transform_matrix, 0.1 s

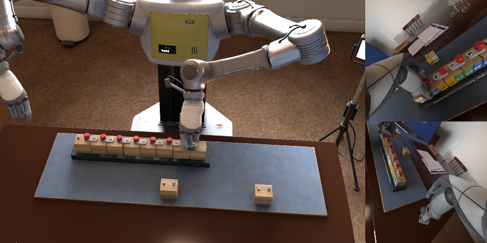R 559 -450 181, 0 0 -100, 76 65 0, 16, tips 16 28 123, 17 74 124, 6 47 80, -11 43 71. L 560 56 89, 5 0 -100, -100 0 -5, 8, tips 17 -33 122, 18 -66 123, 7 -48 68, -11 -46 60. Base. Camera 1442 102 1116, -69 -5 -72, -7 100 1
right matrix: -0.646 0.763 0.000 0.559 0.763 0.646 0.003 -0.450 0.002 0.002 -1.000 0.181; gripper: 0.016; thumb: 0.016 0.028 0.123; index: 0.017 0.074 0.124; middle: 0.006 0.047 0.080; ring: -0.011 0.043 0.071
left matrix: -0.003 -0.999 0.047 0.560 -1.000 0.003 -0.002 0.056 0.002 -0.047 -0.999 0.089; gripper: 0.008; thumb: 0.017 -0.033 0.122; index: 0.018 -0.066 0.123; middle: 0.007 -0.048 0.068; ring: -0.011 -0.046 0.060
base: 0.000 0.000 0.000

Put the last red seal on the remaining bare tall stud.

right matrix: -0.646 0.763 0.000 0.559 0.763 0.646 0.003 -0.449 0.002 0.002 -1.000 0.181; thumb: 0.016 0.028 0.122; index: 0.017 0.073 0.123; ring: -0.010 0.043 0.071
left matrix: -0.003 -0.999 0.047 0.560 -1.000 0.003 -0.001 0.056 0.001 -0.047 -0.999 0.090; gripper: 0.015; thumb: 0.016 -0.028 0.122; index: 0.017 -0.072 0.123; middle: 0.007 -0.048 0.072; ring: -0.011 -0.045 0.063
